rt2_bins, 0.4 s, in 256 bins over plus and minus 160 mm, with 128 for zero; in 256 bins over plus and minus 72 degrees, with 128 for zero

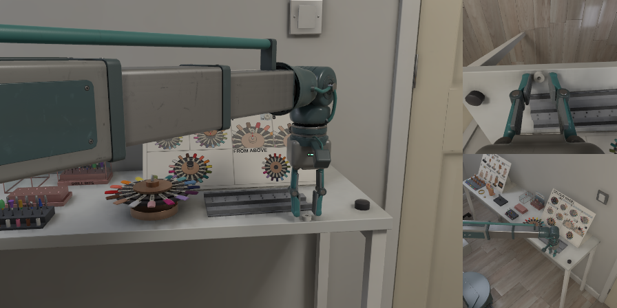R 570 -532 26, 0 0 -100, 0 100 0, 27. Base. Camera -156 -327 323, 96 -9 -25, -9 -100 -1

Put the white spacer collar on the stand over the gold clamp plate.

0 128 128 125 128 128 128 182 128 128 128
